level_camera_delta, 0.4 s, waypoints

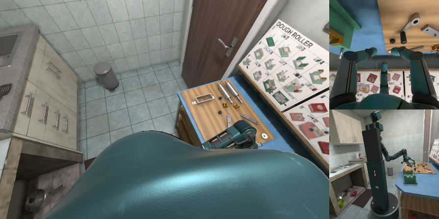R 444 667 127, 61 78 15, 19 -32 93, 39, tips 0 -28 152, 24 14 152, -24 14 152. Base. Camera 781, 0 88 48, 100 0 0

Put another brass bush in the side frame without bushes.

R498500504499500500500t500500500i500500500m500500499 B591499491
